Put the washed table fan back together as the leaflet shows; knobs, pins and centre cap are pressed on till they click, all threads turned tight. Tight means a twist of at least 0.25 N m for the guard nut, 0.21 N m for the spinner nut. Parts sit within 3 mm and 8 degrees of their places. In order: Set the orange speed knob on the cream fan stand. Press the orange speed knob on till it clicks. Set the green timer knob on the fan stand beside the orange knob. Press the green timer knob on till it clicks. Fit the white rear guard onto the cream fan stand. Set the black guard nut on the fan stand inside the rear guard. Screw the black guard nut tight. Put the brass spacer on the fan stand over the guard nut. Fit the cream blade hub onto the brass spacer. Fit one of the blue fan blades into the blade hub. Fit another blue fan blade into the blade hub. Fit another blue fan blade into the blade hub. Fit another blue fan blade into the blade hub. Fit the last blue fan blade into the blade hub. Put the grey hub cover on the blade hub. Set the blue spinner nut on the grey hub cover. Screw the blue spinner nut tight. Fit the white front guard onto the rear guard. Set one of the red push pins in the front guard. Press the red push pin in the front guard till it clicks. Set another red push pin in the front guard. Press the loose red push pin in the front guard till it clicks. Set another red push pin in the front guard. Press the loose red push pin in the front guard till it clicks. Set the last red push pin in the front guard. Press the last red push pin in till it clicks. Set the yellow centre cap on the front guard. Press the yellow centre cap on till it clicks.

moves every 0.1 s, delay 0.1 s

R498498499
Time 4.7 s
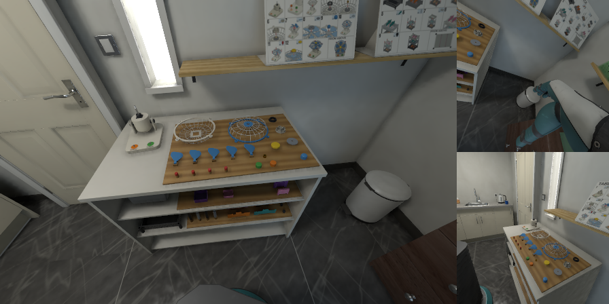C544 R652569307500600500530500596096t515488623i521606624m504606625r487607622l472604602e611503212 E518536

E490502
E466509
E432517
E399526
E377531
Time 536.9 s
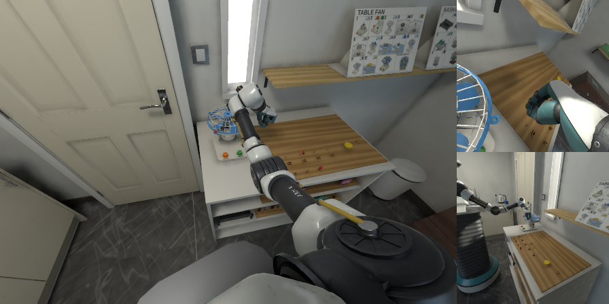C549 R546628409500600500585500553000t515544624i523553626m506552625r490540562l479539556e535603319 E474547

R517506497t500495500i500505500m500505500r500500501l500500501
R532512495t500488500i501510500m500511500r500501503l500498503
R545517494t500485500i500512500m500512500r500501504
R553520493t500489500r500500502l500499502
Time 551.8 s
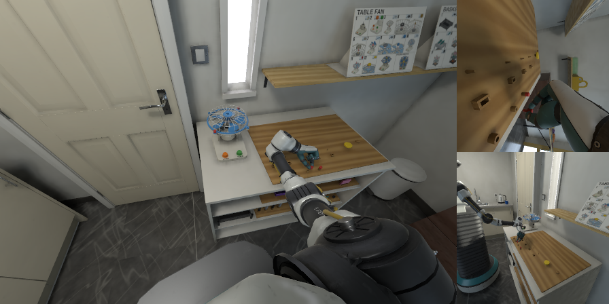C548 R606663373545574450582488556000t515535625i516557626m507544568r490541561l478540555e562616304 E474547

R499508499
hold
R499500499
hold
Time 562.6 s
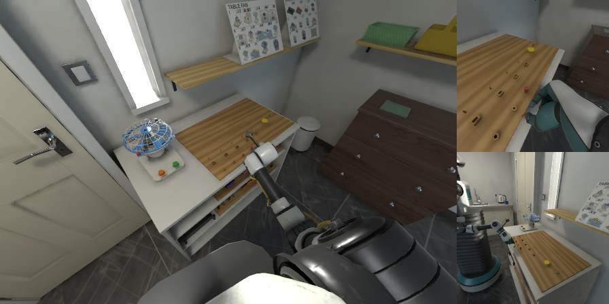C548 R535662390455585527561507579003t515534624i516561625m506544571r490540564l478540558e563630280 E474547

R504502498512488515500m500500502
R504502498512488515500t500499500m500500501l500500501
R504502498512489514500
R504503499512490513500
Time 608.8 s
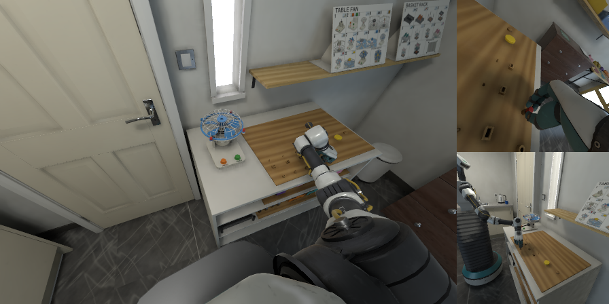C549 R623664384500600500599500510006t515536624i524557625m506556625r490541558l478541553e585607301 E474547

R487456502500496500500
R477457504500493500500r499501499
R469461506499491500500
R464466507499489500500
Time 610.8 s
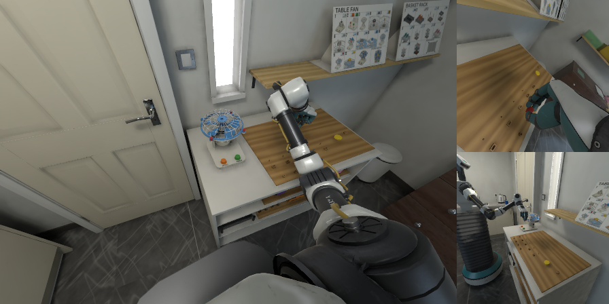C549 R579617394500600500585500553006t515536624i524557625m506556625r490542556l478542551e571606311 E474547

B499496523
B498493540
B498491554
B498489565
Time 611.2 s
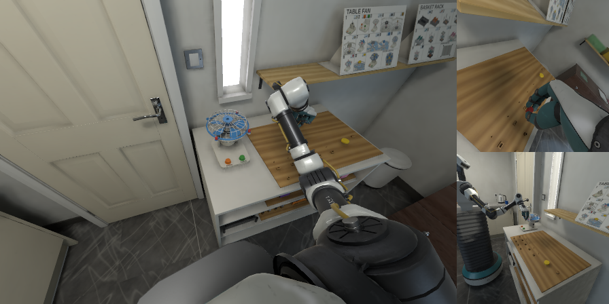C548 R580617394500600500585500553006t515536624i524557625m506556625r490542556l478542551e572606311 E474547

B498488572
B498487575
B498488572
B498489566
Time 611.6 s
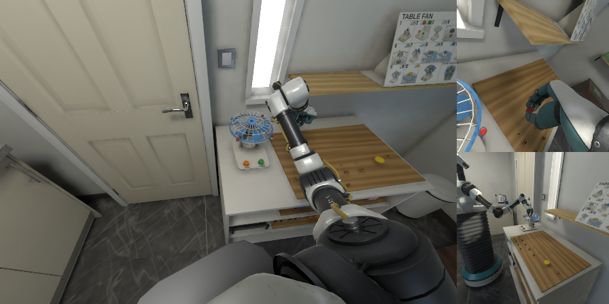C549 R579617394500600500585500553006t515536624i524556625m506556625r490542556l478542551e569606312 E474547

B499491556
B499493541
Ri500496499r500501500 B499496525
hold
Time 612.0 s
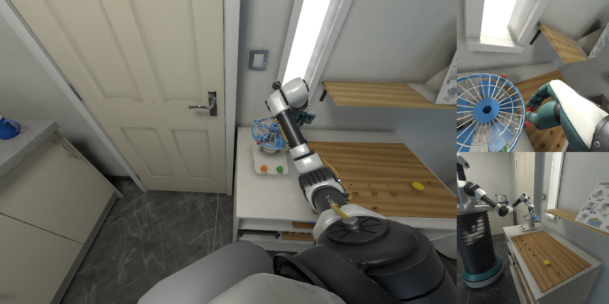C549 R579617394500600500585500553006t515536624i524556625m506556625r490542556l478542551e571606310 E474547

hold
hold
hold
hold
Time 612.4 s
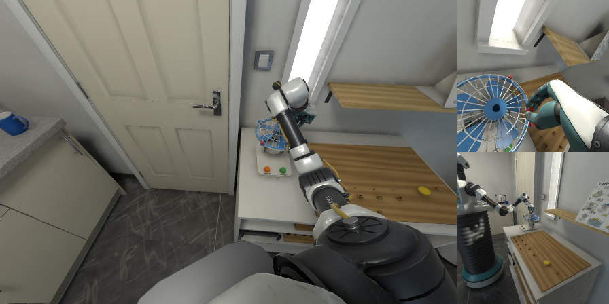C548 R579617394500600500585500553006t515536624i525556625m506556625r490543556l478542551e571606311 E474547

hold
hold
hold
R494487504500498500500
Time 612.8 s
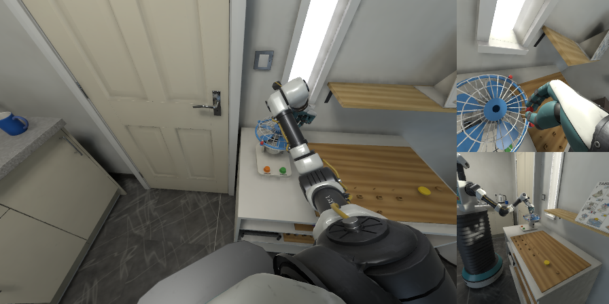C549 R579617394500600500585500553006t515536624i525556625m506556625r490543556l478542551e571606311 E474547

R489477510500495500500
R480470519500491500500
R474474525500488500500
R468482531501486500500
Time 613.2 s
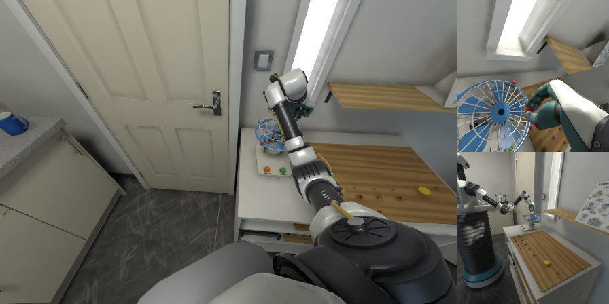C549 R573609401500600500579500561006t515536624i525556625m506556625r490543556l478542551e562602317 E474547

R466491533501484500500
R465497534501484500500
R466499534500484500500
R466504533500484500500
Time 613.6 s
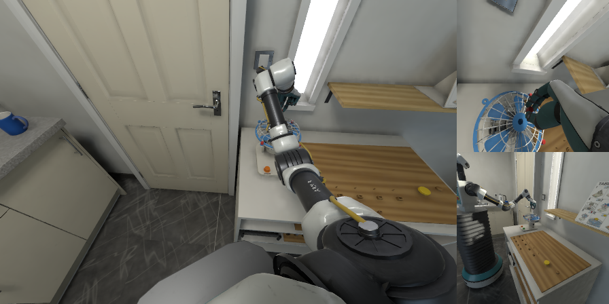C549 R561607413500600500565500576006t515536624i525556625m506556625r490543556l478542551e549596324 E474547

R468512531501484500500
R473525525501487500500
R480535520501491500500t502509497
R486537514501494500500
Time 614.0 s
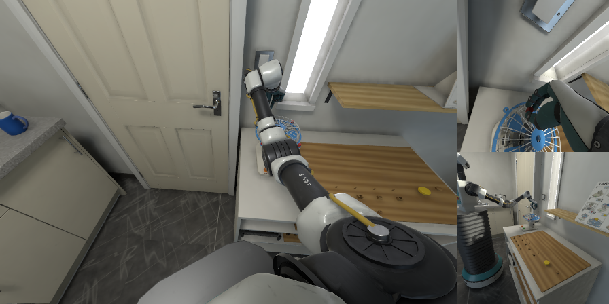C549 R550615424500600499551501586006t516536624i525556625m506556625r490543556l478542551e541592326 E474547

R491532509501496500500
R495519504
R498508500
R500499498501500500500
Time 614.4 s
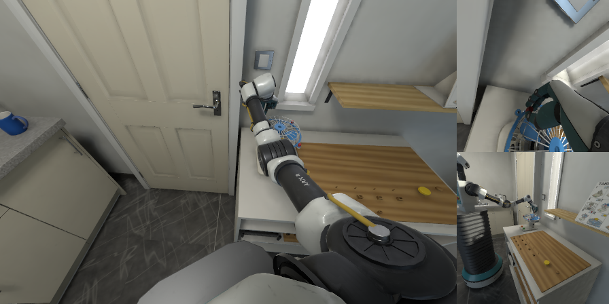C549 R548624427500600500548500588005t516536624i525557626m506556625r490543556l478542551e539592326 E474547

hold
hold
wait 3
R500497498
hold
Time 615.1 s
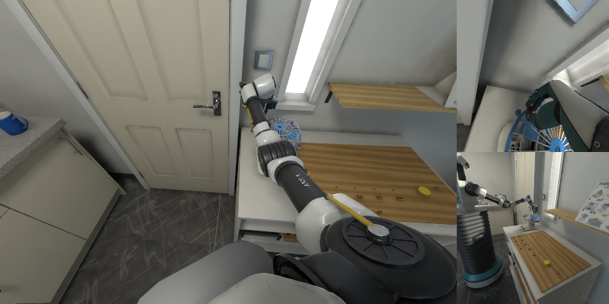C549 R548624427500600500548500588005t516536624i525557626m506556625r490543556l478542551e539593326 E474547

hold
hold
R496505499502500498500t500508498i498495498
R492511499503500496500
R492511498503500496500
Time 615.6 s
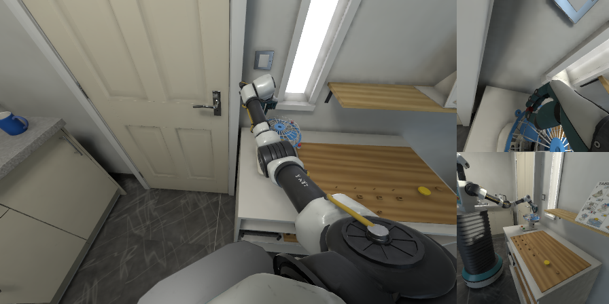C549 R547626427502600502548497588006t516536624i524557625m506556625r490543556l478542551e538594325 E474547

hold
R499498499
hold
hold
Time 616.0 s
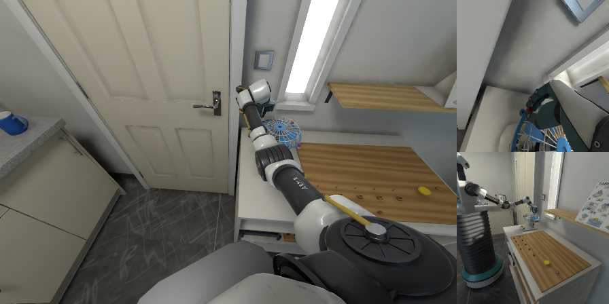C549 R546628427504600503548495588006t516536624i524557625m506556625r490543556l478542551e538595324 E474547

hold
R499503498499500499500t502512496i499493498m499494498
R498508498t502514495m499493497
R498511499i498492497
R499509499499500500500t501514495
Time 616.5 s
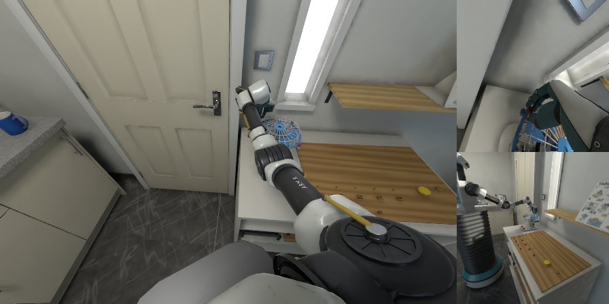C549 R546630427505600502548496588004t516537624i525557626m506555625r490543556l478542551e537595324 E474547

Ri497490496
R500501498
hold
hold
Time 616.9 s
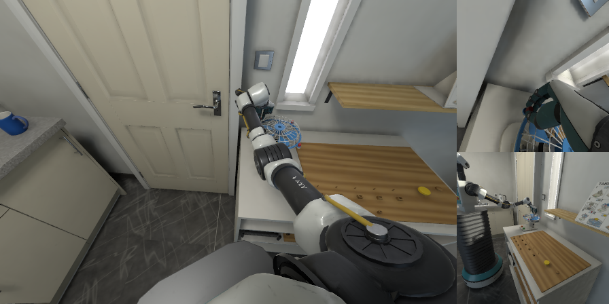C549 R546632427505600502548496588003t516537624i524557626m505554624r490543556l478542551e537595325 E474547

R500502498
R500504498
R500506498
R500507497t500513496m500496499
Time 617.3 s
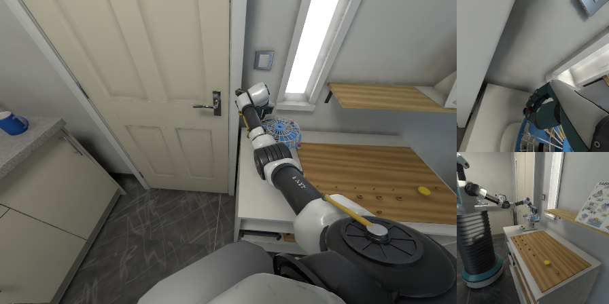C548 R546632428505600502548496588003t516537624i524557626m505554624r490543556l478542551e537595325 E474547

hold
hold
R500503498
R500502498t500510497i499493498m500497499
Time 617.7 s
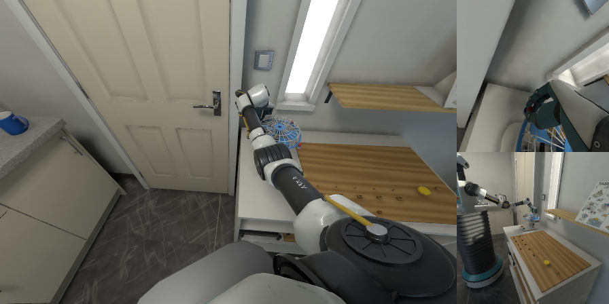C548 R546633428505600502548496588003t516537624i524557625m505554625r490543556l478542551e537595325 E474547

Rt500503499i500498499m500499499
Rt500499500i500501500m500501500
Rt500497500i499503500m500503500
Rt500495500i500505500m500506500
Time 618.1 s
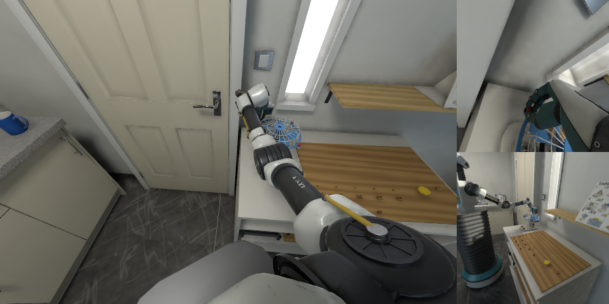C548 R546633428505600502548496588005t516536624i524558626m505554624r490543556l478542551e537595325 E474547

Rt500494500i500506500m500509501r500499502l501498502
Ri500504500m501507501r500498506l501498505
Rt499495501i500501500r500499504l500499504
R500497498t499497500m501501500r500499503l500499503
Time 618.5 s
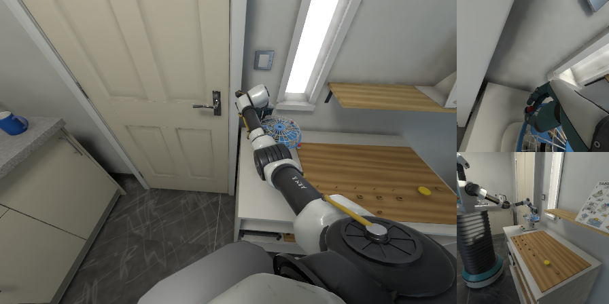C549 R546634427505600501548496588017t516531624i524564626m506563625r490541558l479540553e537595324 E474547

R500493498500500501500t499497500r500500502l500500502
R500489499500500503500
R501485500499500504500t500501500r500500502l501500502
R501485499t500503500r500500502
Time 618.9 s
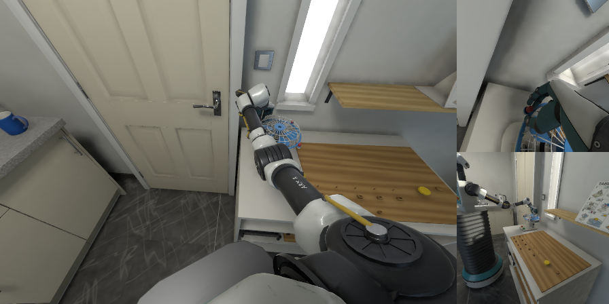C549 R546632427502600501548498588021t515527624i524563626m506564625r490541562l478540557e538594325 E474547

R500489499499500502500r500500502l500500502
Rr500500502l500500502
hold
R500498498
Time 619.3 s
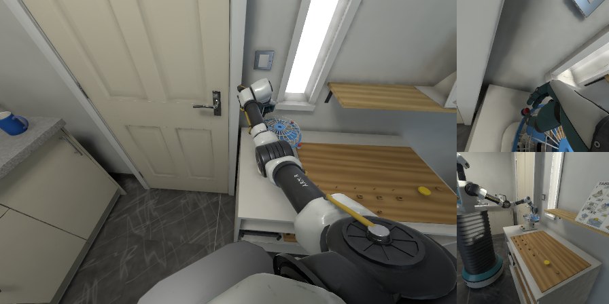C549 R546629427500600500548500588018t515530624i524563626m506564625r490541565l478539559e538593326 E474547

Rr500499501
R500500498
R500503499
R500505499t500505500i500494500m500495500
hold
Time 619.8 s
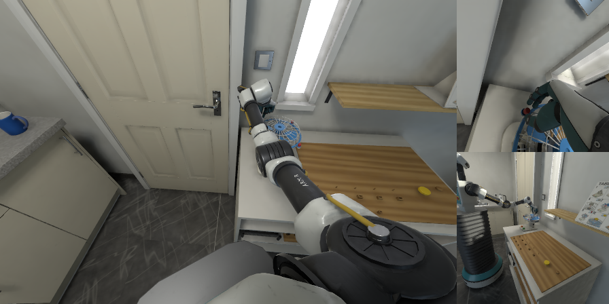C549 R546630428500600500548500588016t515531624i524562626m507563625r490540566l478539560e538593326 E474547

Ri500494500m500495500
R499498498t500504500i500494500m500495500
Rt500499500i500494500m500495500
Rt500499500i499498499m500495500
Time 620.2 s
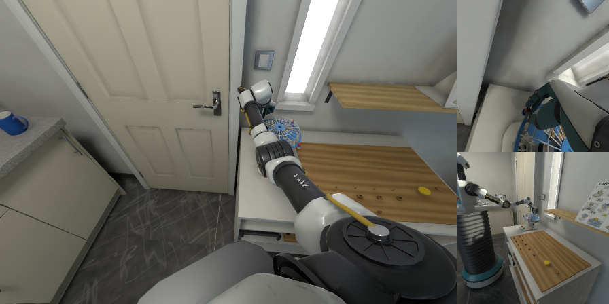C549 R546631428500600500548500588006t515535625i524556626m507557625r490540566l478539560e538593326 E474547

Rm500495500
Rt501510497i499495498m500497498r500500499l500500499
Rm500499498r500500498l501500498
Rr500500497l501500497
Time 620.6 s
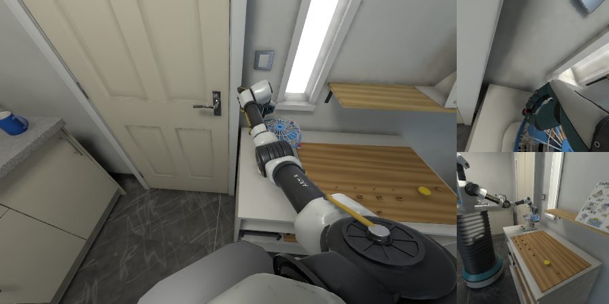C549 R546631428500600500548500588003t515535624i524554626m507553625r490540565l478539559e538593326 E474547

Rt501508498r500500497
Rm499498499l500500498
Rr500501498l500501498
hold
